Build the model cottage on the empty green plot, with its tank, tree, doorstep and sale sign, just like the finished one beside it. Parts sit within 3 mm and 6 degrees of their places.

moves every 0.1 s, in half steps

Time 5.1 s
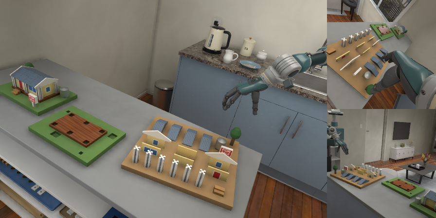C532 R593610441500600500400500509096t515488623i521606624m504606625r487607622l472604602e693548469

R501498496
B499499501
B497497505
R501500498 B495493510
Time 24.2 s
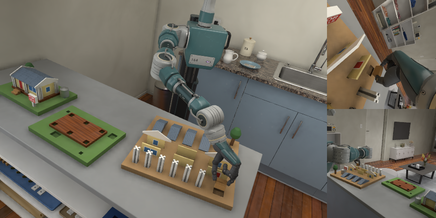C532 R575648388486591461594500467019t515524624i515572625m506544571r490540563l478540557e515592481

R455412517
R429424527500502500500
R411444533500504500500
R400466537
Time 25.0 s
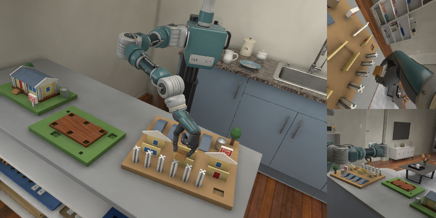C532 R535633401484591461593500462019t515524624i515572625m506544571r490540563l478540557e477581494

R396508539503504500500e430508554
R394506538500504500500e435508555
R394506538500504500500e439510559
R393506539e445508558
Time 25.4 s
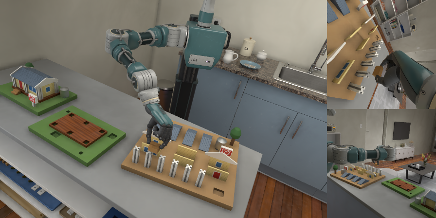C532 R512635409483591461592500460019t515524624i515572625m506544571r490540563l478540557e462582506

R395506541502504501500
R394504538502504501500
R394506538500504500500
R394506538500504500500
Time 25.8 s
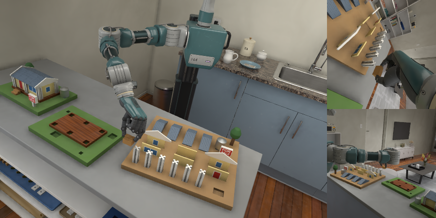C532 R488636416482591462591500458019t515524624i515572625m506544571r490540563l478540557e452584519

R394506538500504500500
R394506538502504501500e475502549
R393506539502504501500e479498542
R394504538500504500500
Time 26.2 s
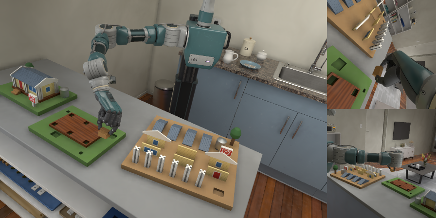C532 R465638424481591463589500455019t515524624i515572625m506544571r490540563l478540557e446584530

R394504538500504500500
R393506539502504501500
R394506538502504501500
R396508539500504500500
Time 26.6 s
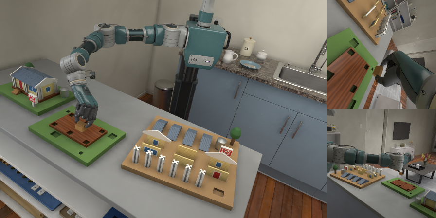C532 R442639431480591463588500453019t515524624i515572625m506544571r490540563l478540557e443585537

R396512539500504500500
R396520539e503502497
R404528535500504503500e506508487
R427536526e509516479
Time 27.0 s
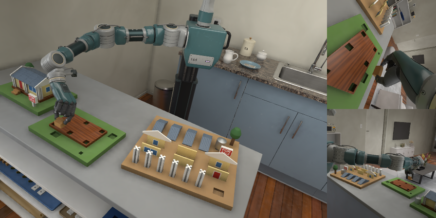C532 R420645438479591464587501450019t515524624i515572625m506544571r490540563l478540557e443586537

R455542520
R481534510
R496522505
R503512503
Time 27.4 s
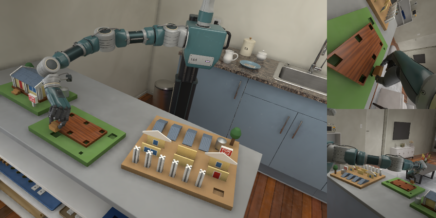C532 R415652440478591464587501450019t515524624i515572625m506544571r490540563l478540557e444590535

R503506503
hold
hold
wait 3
R506496502
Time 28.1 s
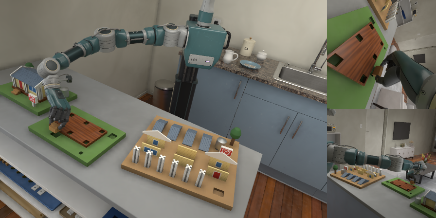C532 R415652440478591464587501450019t515524624i515572625m506544571r490540563l478540557e445590534

hold
hold
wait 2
R505498504498500499500
hold
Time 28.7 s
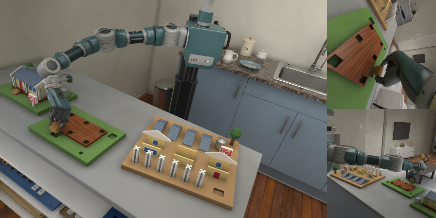C532 R416652440479591464587500450019t515524624i515572625m506544571r490540563l478540557e444590535

R503498503
hold
hold
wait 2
R503500503
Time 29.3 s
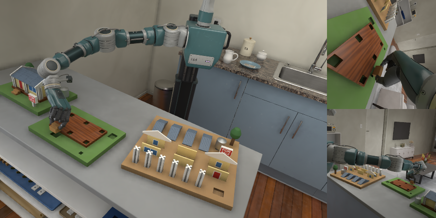C532 R416652439479591463587500450019t515524624i515572625m506544571r490540563l478540557e444590535

R503504503
R503508503
R504508501
R503508500497500500500
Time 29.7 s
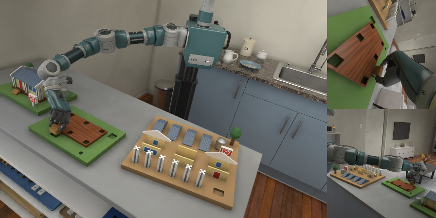C532 R416654439479591463587500450019t515524624i515572625m506544571r490540563l478540557e445591534

R502508501
R503510503
R503510503
R503508503499498502500
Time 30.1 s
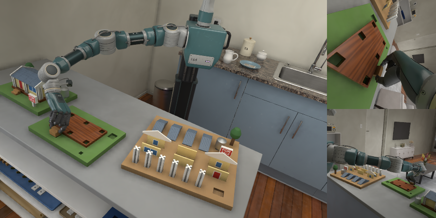C532 R416657439479590462587500450019t515524624i515572625m506544571r490540563l478540557e445592533

R503508503
R505508504500500500500
R503496503500500500500
hold
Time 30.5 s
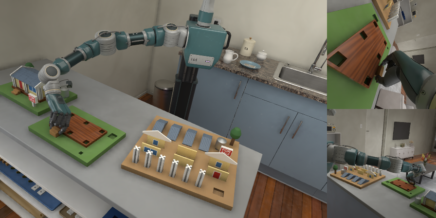C532 R416658439479590462587500451019t515524624i515572625m506544571r490540563l478540557e446593533

R502492504
hold
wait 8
R504498501
hold
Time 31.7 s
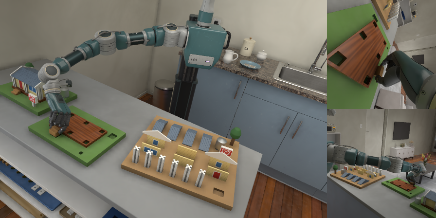C532 R416657439479590462587500451019t515524624i515572625m506544571r490540563l478540557e445593533

hold
hold
R503496505
R505494504
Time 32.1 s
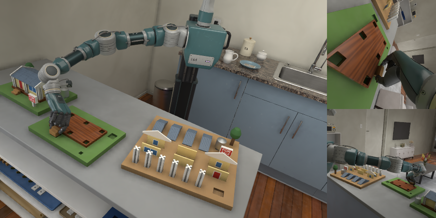C532 R416657439479590462587500451019t515524624i515572625m506544571r490540563l478540557e445593533

R503492503
R503492503
hold
R505496504
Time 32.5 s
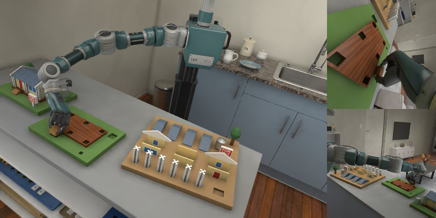C532 R416657439479590462587500451019t515524624i515572625m506544571r490540563l478540557e445593533

hold
hold
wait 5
R503498503501500498500
R503498503500500497500
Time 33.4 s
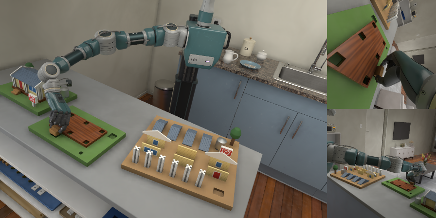C532 R416656439480590462587499451019t515524624i515572625m506544571r490540563l478540557e445593533

R503498503500500497500
R502498504501500496500
R503498503501500496500
R503498503501502496500
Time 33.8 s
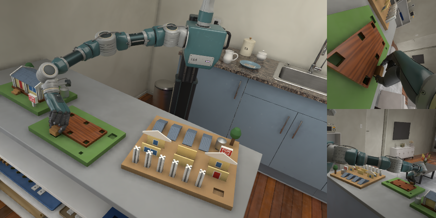C532 R416657439482591463587497451019t515524624i515572625m506544571r490540563l478540557e446593531

R505500504
R505500504500500497500
R503502503
R503504503501500498500
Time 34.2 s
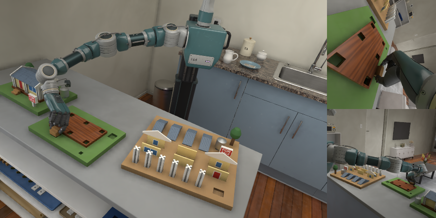C532 R416658439484592463587495451019t515524624i515572625m506544571r490540563l478540557e447594530

R505506504
R505508504
R505508504
R505506504
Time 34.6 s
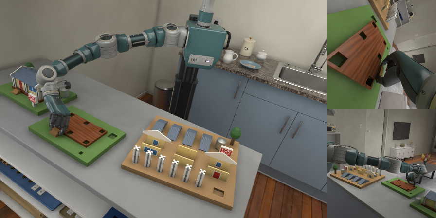C532 R416660439484592464587495451019t515524624i515572625m506544571r490540563l478540557e448595529

R505504504
R505498504
hold
hold
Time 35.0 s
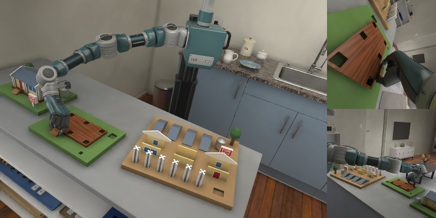C532 R416660439484592464587495451019t514524624i515572625m506544571r490540563l478540557e448595529

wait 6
R503498503
R503500503
hold
R505502504
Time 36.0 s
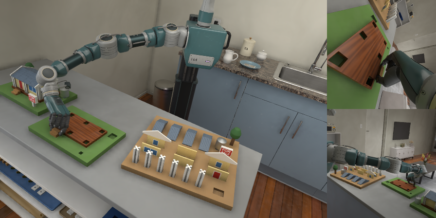C532 R416660439484592464587495450019t514524624i515572625m506544571r490540563l478540557e448596528

hold
R503498503
hold
hold
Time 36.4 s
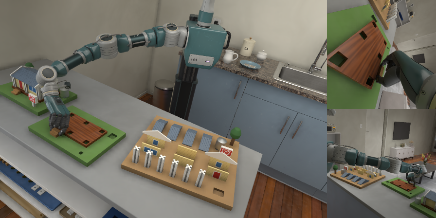C532 R416660439484592464587495451019t514524624i515572625m506544571r490540563l478540557e448596528

R505498504
hold
hold
R505500504t501502500i501497500
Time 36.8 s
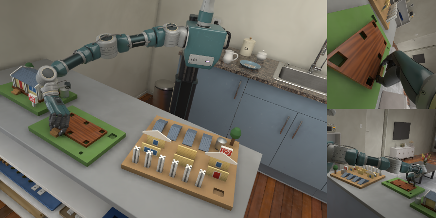C532 R416660439484592464587495451019t514524624i515572625m506544571r490540563l478540557e448596528

R505502504t500501500i500499500
Rt500499500i500501500
Ri500501500
Rt501497500i500502500
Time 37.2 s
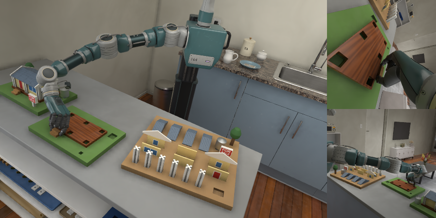C532 R416660439484592464587495450020t514524624i515573625m506544571r490540563l478540557e448596528

Rt501496500i500502500
Rt501491501i500505500m500500501r500500501
Rt501490501m500500502r500500502l500500501
Rt502489501m500500503l500500502
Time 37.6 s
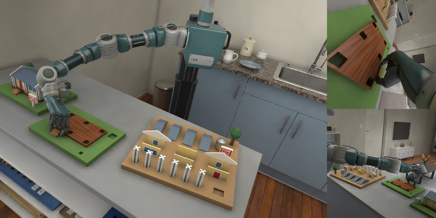C532 R416660439484592464587495451026t513520624i515578625m506543572r490540564l478540557e448596528

Rt503490500r500500502
R502494504
R502484504t504493500m500500501
R512468502498504499500t502497500
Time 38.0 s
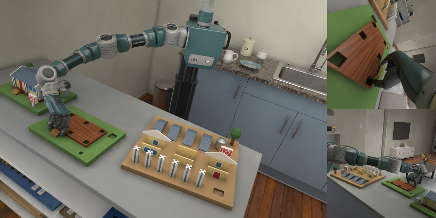C532 R416659439484592464587496451036t516510624i515578625m506543574r490540566l478540559e448595529

R527450496500510497500t499501500i500499500l501500501
R544446490504520495500t499509500i500495500
R564454482507528495500t499513500
R577466475508534494500i500495500
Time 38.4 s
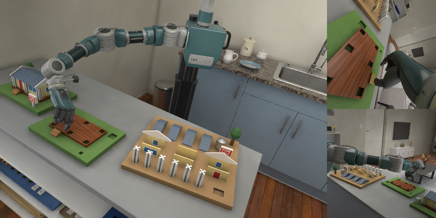C532 R422651437483593467581495442030t515515624i515575625m506543574r490540566l479539560e443589537

R583476474506536492500t500503500i500496500
R583482474506538492500t500503500
R581484476508538491500t500501500i500497500m500500499r500500499l500500499
R581484476508538491500t500502500i500497500m500500498r500500498l500500498e504484480
